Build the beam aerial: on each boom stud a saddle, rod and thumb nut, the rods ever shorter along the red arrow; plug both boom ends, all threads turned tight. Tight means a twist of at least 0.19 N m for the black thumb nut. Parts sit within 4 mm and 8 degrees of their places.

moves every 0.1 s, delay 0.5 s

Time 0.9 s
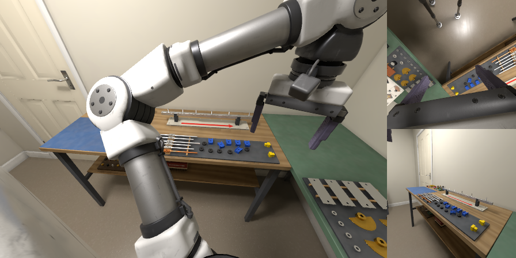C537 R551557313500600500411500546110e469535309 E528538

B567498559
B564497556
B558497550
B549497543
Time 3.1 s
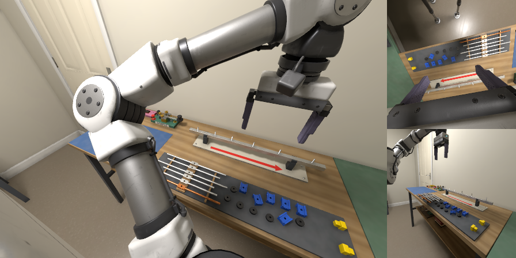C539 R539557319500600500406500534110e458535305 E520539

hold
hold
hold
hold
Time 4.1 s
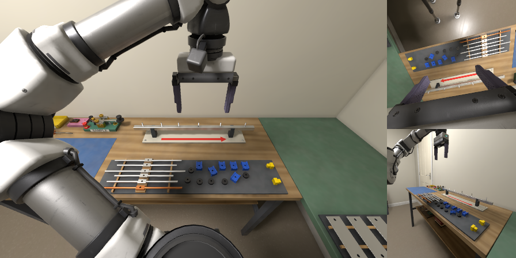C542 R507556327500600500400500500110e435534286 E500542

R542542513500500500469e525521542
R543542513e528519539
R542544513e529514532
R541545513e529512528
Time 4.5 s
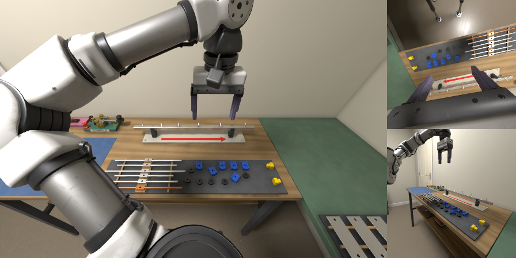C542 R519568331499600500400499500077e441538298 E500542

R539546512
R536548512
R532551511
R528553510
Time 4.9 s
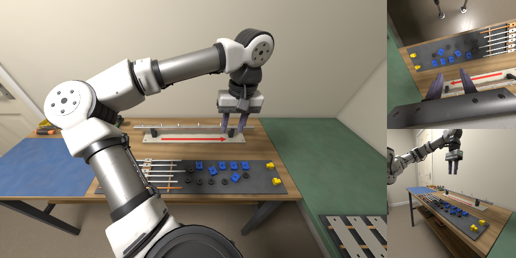C542 R536585336499600499400499500039e452545314 E500542

R521552507
R513548505
R506537503
R502524501500501499500
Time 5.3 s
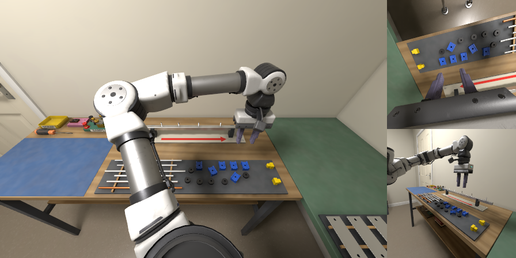C542 R551604340499600499400499501039e464551324 E500542

R500511500
R500504500
hold
hold
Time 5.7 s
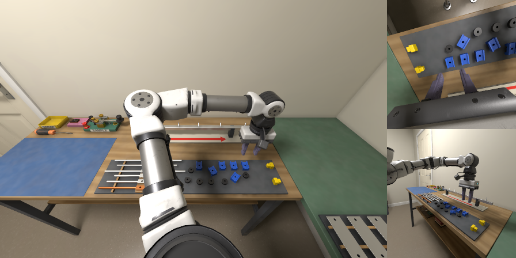C542 R559623342499600499400499501039e470558329 E500542

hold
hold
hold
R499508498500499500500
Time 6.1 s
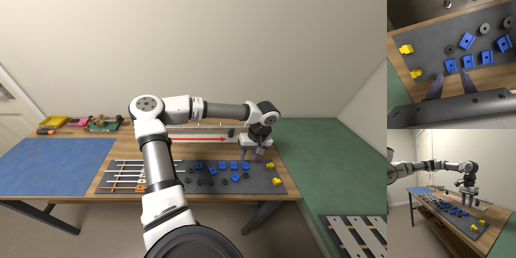C542 R559629343500600499400500502039e470562330 E500542

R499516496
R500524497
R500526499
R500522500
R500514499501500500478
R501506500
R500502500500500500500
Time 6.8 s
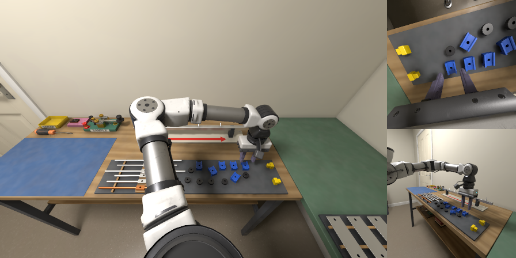C542 R559635342500600499400500501039e470564331 E500542

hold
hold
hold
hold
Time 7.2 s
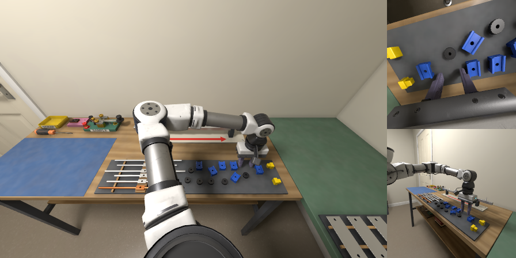C542 R559641342500600500400500501038e470567331 E500542

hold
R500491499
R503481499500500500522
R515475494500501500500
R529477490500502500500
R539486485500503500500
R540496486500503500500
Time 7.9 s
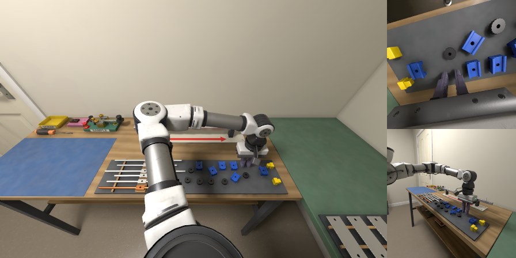C542 R559641342500600500400500501017e470567331 E500542

R530505489
R517508494500501500500
R507506497
hold
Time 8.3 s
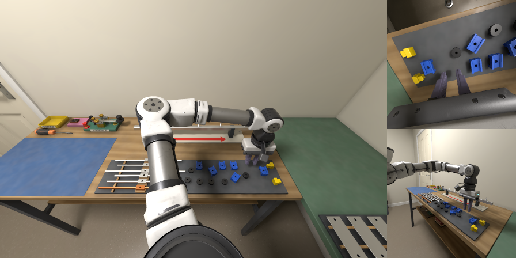C542 R565633340500600500400500502030e475563332 E500542

hold
hold
hold
hold
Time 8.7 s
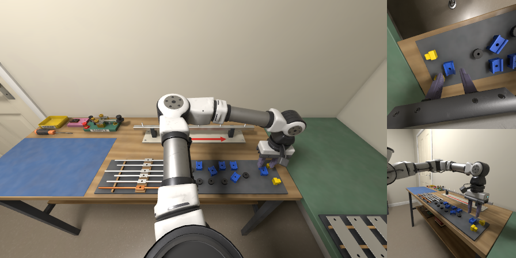C542 R577634335500600500400500505039e488564335 E500542

hold
R500505501
R500510501
R500515501
R500516500
R500513500
R500509500500500500478
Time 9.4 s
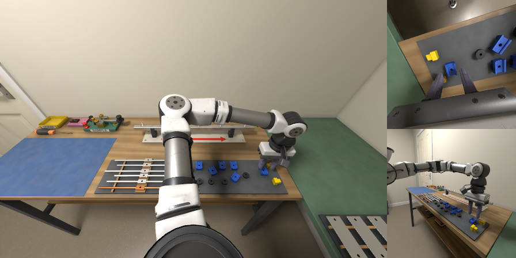C542 R578634335500600500400500505039e488564335 E500542

hold
hold
hold
hold
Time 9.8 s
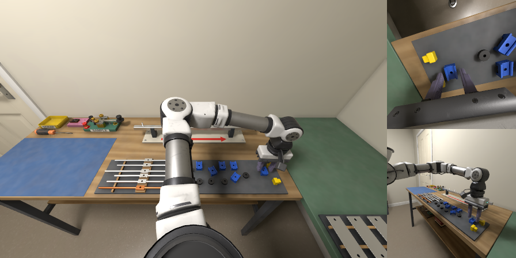C542 R578640335500600500400500505039e488566336 E500542

hold
hold
hold
R500489500
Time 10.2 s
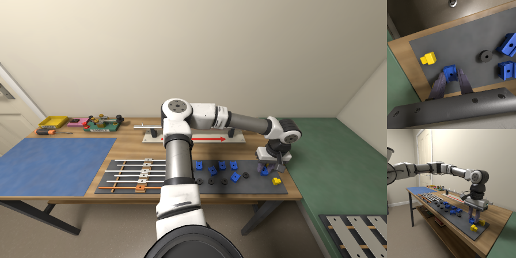C542 R578641335500600500400500505026e488568336 E500542

R500477501
R499460504
R498450510
R497447522
R496453535500499500500
R494465548
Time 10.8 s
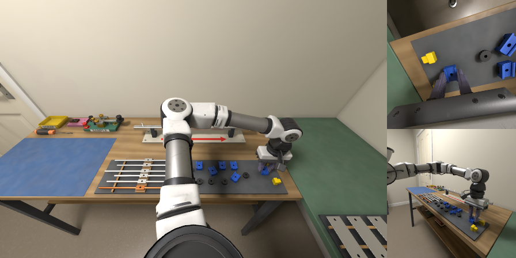C542 R578637335500600500400500505026e488565335 E500542

R492477556500499500500
R492487561
R492494563501499500500
R492499563501499500500
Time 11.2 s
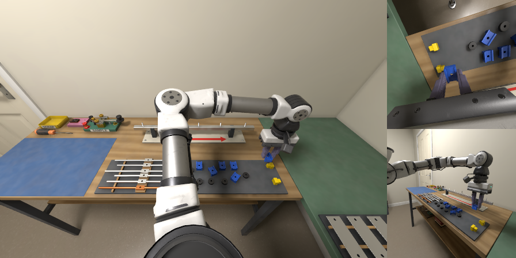C542 R577617344500600500400500505026e486557333 E500542

R492501563
R492502559501499500500
R493503552
R495506537501499500500
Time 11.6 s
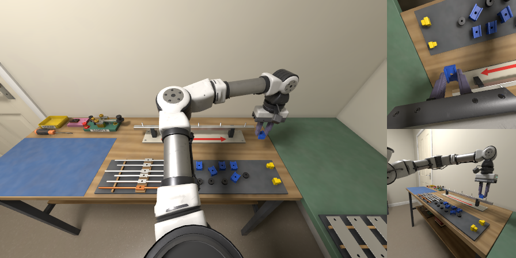C542 R574610364500600499400500504026e488557333 E500542

R498509522
R500507510
hold
R500501500
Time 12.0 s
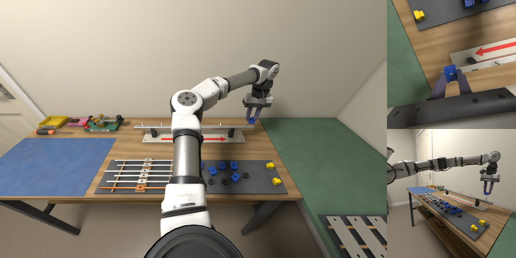C542 R570610391500600499400500502026e499561335 E500542

hold
hold
hold
hold
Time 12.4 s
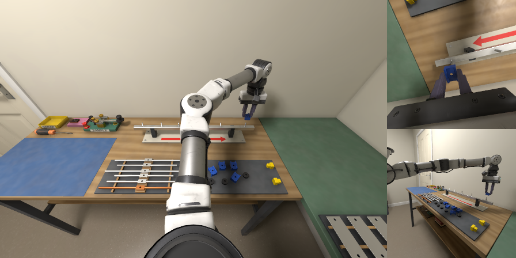C542 R569613396500600500400500502026e503563336 E500542

R499503494500499500500
R498507489
R498509488500499500500
R499509492
R500511496
R500513498
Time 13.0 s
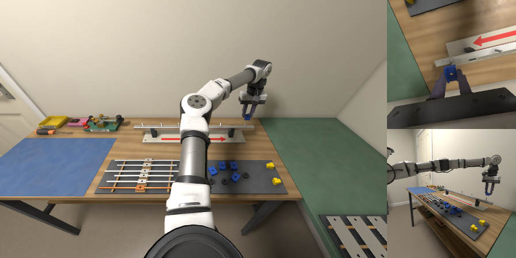C542 R570613396500600500400500501026e503563336 E500542

R500514500
R500514500
R500514500
R500513500
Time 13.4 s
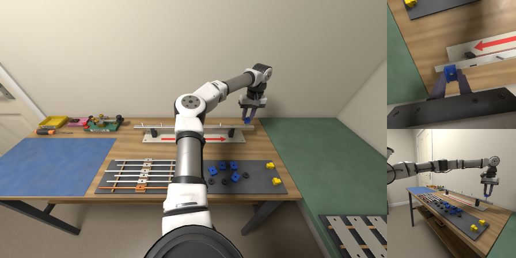C542 R569616392500600500400500500026e498564336 E500542

R500510500
R500506500
R500503500
hold
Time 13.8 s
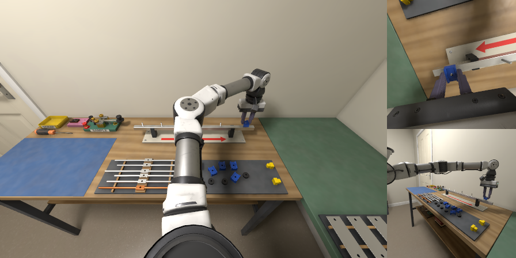C542 R569621392500600500400500500026e497567337 E500542

hold
R500501500500500500512
hold
hold
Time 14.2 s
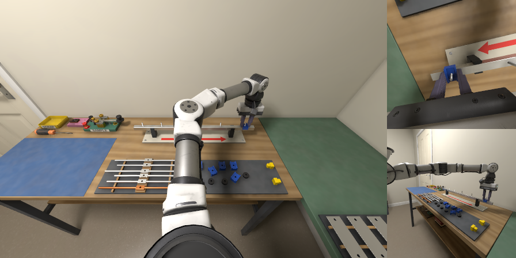C542 R569626392500600500400500500026e497569337 E500542

hold
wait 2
R500493500
R500483500
R496473491
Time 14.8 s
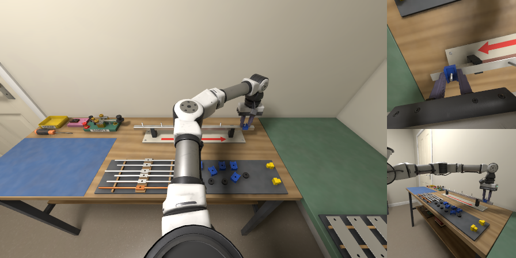C542 R569626392500600500400500500034e497569337 E500542

R488470473
R480476456
R475487445e450481487
R473498440
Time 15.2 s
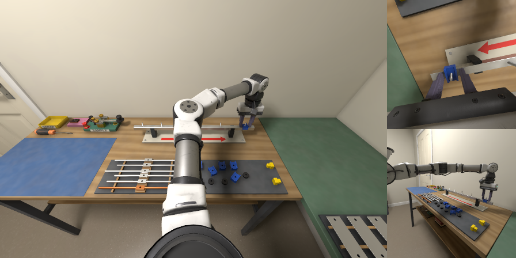C542 R569625392500600500400500500038e497569337 E500542

R472504439
R473510439499501500500
R474518441
R477528449
